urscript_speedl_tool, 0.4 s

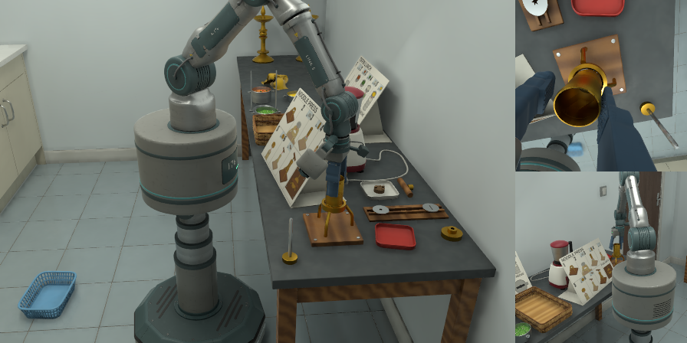R 208 678 1211, -1 100 1, -43 1 -90, 62. Base. Camera 825, 0 45 89, 100 1 0

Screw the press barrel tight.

speedl(in_tool([0.039, -0.007, 0.001, -0.02, 0.01, -1.47]), a=5)
rq_move(78)
set_base([0.000, 0.000, 0.000])
